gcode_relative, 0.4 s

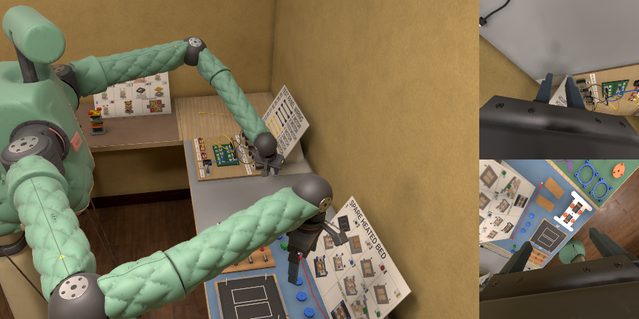R 729 -596 433, 0 0 -100, -65 -76 0, 110. L 860 144 164, 28 38 -88, -80 60 1, 26. Base. Camera 423 -1307 1246, 17 81 -56, 98 -19 2

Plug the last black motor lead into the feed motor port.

T1 G91 G1 X-0.3 Y0.3 Z0.3
T2 G91 G1 X64.3 Y-49.2 Z-30.9 A10.8 B-8.6 C-28.0 S25.7
